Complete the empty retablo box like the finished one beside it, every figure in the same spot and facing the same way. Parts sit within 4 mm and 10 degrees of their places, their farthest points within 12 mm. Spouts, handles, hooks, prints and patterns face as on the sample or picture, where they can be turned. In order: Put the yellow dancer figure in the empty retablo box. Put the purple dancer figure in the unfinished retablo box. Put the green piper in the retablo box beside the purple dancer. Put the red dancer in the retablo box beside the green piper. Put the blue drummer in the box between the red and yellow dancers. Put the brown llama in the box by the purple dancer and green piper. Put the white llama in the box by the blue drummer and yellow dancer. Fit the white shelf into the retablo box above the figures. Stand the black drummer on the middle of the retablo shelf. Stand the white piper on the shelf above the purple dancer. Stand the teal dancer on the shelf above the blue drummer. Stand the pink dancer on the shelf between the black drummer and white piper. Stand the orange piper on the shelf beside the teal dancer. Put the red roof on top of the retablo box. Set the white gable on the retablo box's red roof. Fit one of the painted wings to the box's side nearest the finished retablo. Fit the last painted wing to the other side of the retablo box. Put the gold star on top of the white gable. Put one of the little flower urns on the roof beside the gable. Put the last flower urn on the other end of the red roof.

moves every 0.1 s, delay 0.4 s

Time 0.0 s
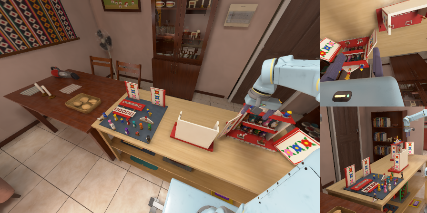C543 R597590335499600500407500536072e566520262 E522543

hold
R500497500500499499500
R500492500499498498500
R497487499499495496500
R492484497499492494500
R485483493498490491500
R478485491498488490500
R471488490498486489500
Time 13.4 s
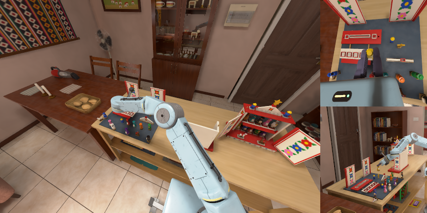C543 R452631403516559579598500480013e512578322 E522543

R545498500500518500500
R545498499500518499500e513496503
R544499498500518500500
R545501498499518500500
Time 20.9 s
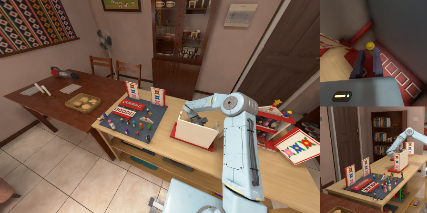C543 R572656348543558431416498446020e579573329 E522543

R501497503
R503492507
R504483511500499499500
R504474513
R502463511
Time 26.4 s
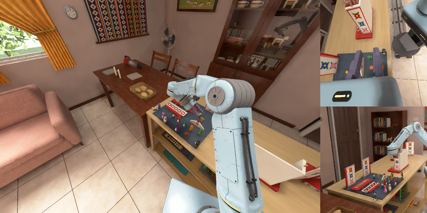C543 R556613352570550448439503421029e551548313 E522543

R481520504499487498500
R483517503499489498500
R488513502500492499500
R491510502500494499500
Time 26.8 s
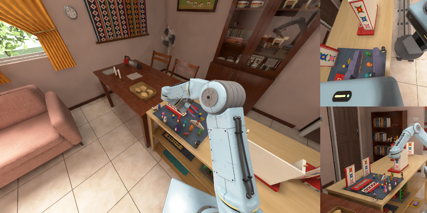C543 R550618353577547456449503414029e548551316 E522543

R489512502500493499500
R485517503499491499500
R481521504499488499500
R480523505499486499500
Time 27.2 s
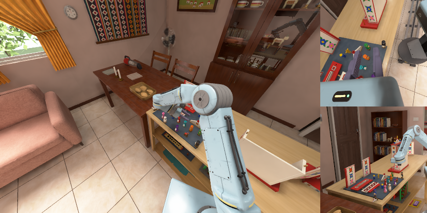C543 R543625354584544469464503407029e543555319 E522543

R482519504499488499500
R487514502499491499500e492510505
R490512502499493499500
R491512502499493500500
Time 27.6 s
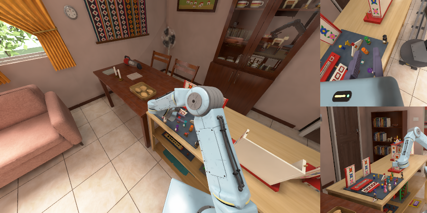C543 R536632355588543481478503403029e538560321 E522543

R489517503499490500500
R488524503499488500500
R489530503499488500500
R493530503499489500500e496519510
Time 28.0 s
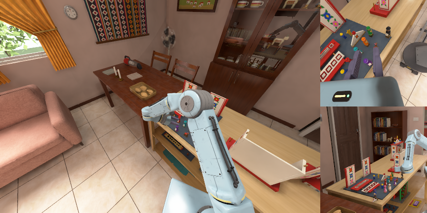C543 R530639356591541494493502400029e533564323 E522543

R497523502499491500500e499515508
R499515501499494500500e500509505
R500507500
hold
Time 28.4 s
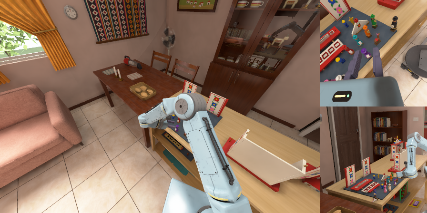C543 R525649358591541508509500400029e529570326 E522543

hold
hold
R500500500
hold
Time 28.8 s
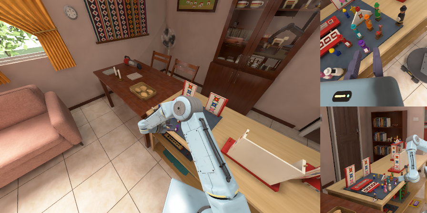C543 R524657358590541517519499402029e529575328 E522543

hold
R502501503
R505502507500501500500
R511503512501502500500
R515505516501503500500
R516507517500503500500
R515510514500503500500
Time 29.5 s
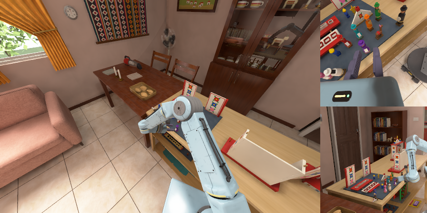C543 R525657359590541516519499402029e529575328 E522543

R511510509
R508510504
R506508502
R504506502e505506503
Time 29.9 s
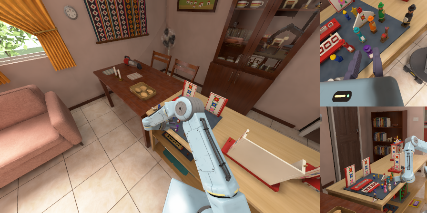C543 R530659365590541513514499401029e532578330 E522543

R502503502
hold
hold
R500501500500500500471
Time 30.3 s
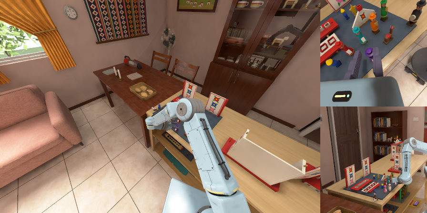C543 R534664368591541512513499401029e534581332 E522543

hold
hold
hold
hold
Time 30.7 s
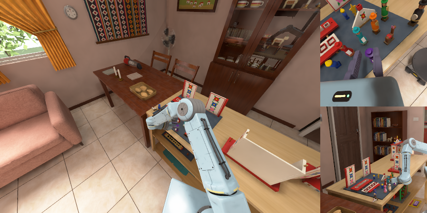C543 R535664368591541512513500401029e535582333 E522543

hold
R500499500
R500496500
R499492500
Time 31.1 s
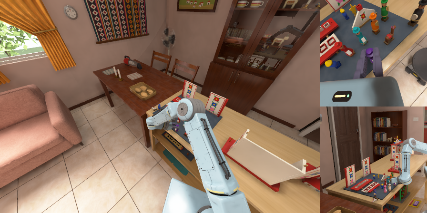C543 R535664368591541512513500401014e534582333 E522543

R499488500
R500488500
R500490499
R500493500
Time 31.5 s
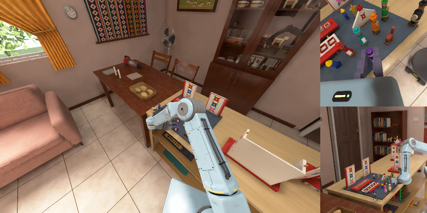C543 R535663368591541512513500401013e535581333 E522543

R500497500
hold
hold
hold
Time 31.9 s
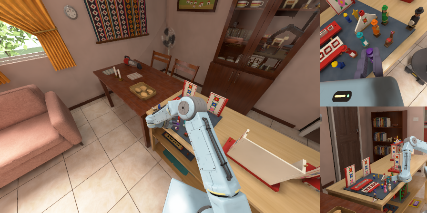C543 R535658368591541512513500401013e535577331 E522543

R501498499500501501500
R503496498500503503500
R508492497500505505500
R514488495500508508500
R521483492500511510500e538482496
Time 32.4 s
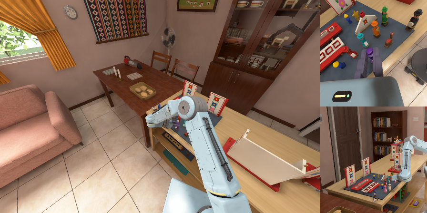C543 R535658368590541512513500401013e535577331 E522543

R528481490500512512500
R533481489501513513500
R535480489502514512500
R532483490503514511500
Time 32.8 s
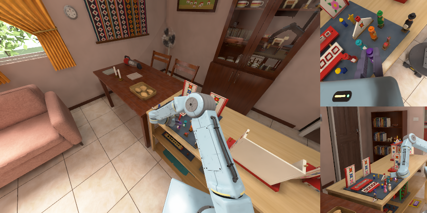C543 R539653366587549503503500400013e541573330 E522543

R528487492504514510500e540488487
R524491492504515509500
R522493493505516508500
R519495494505516507500
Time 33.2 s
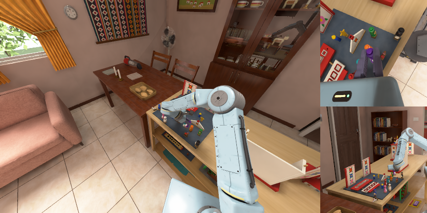C543 R554645362575565488483501401013e561563326 E522543

R517496495505516507500
R516498496505516506500
R515498496506516505500e526501490
R514499496506516505500
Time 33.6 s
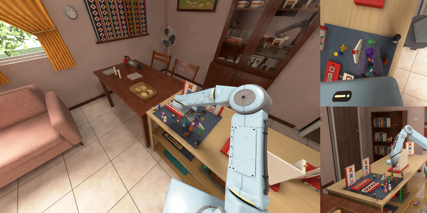C543 R564641359562575477460504408013e577559320 E522543

R513500496506517506500
R512501497506516506500
R512501497506516505500
R513500497506516505500
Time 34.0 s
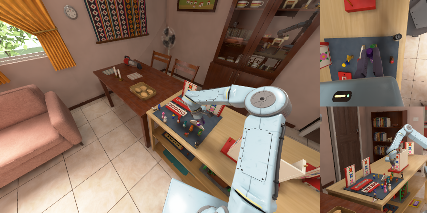C543 R571640357548583470439507421013e588558315 E522543

R513500497506516505500
R513500497505517505500e523504487
R513500497504517504500e523505487
R515500497504517504500
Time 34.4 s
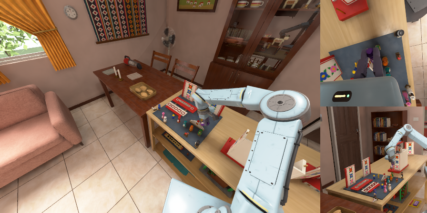C543 R576640355532589468420507440013e598559311 E522543

R515501497503517504500
R516501496502517504500
R518500496501518504500
R518500496500518503500
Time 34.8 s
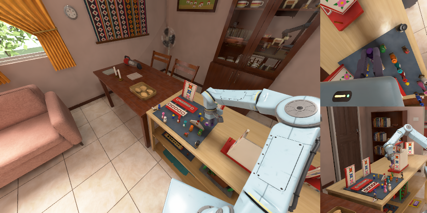C543 R582640354518593468407505463013e608560305 E522543

R519501496498518503500
R520501496496517502500e513508493
R521500496495517502500e512509495
R520501496493516502500e510509497
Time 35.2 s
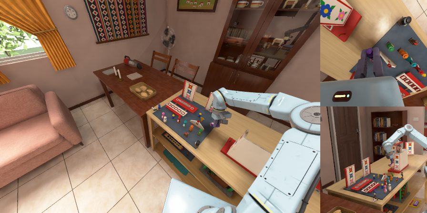C543 R590640353503594467401500489013e616561300 E522543

R521501495492516502500
R523502495492516502500
R524502494491515503500
R525504493491515503500
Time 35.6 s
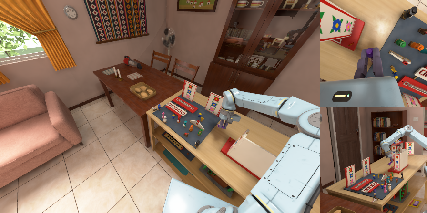C543 R599640351491592462401497516013e621564296 E522543

R528506493491515504500
R531507492490515505500
R533509491490514505500e514522500
R533511490491513506500
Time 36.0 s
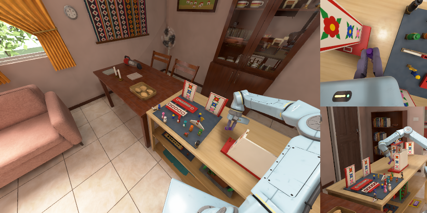C543 R609641349477586454408497540013e625568296 E522543

R532513488491512507500
R524513487491512508500
R515513487491513509500
R507512486492513510500
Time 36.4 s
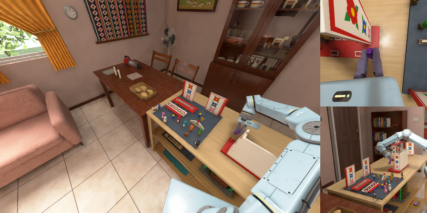C543 R622645345461576449420498559013e630576296 E522543

R501511486492513510500
R496510486492512510500
R493509486493512510500
R492509488494511509500e514514483
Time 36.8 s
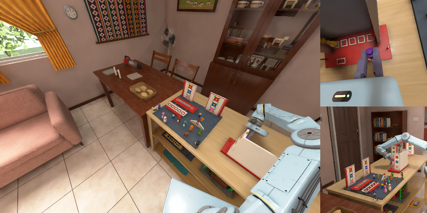C543 R632650340441563449433498574013e636586295 E522543

R492507490495509508500
R493505493496506505500
R496502496498504503500
R498501498
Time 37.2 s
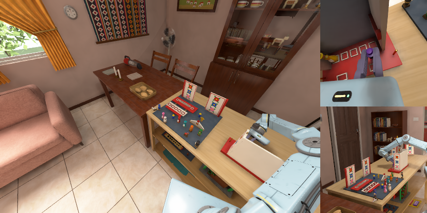C543 R630655334424547455448498586013e641592290 E522543

hold
hold
hold
hold
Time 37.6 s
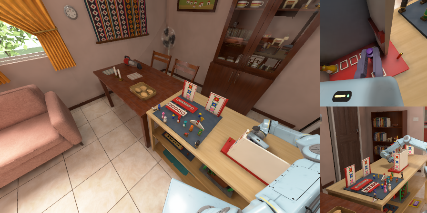C543 R628657331417539460456499590013e645596285 E522543

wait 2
R496500498
R492501496
R487502494
R484502493499500500500
R485502493
R490502495
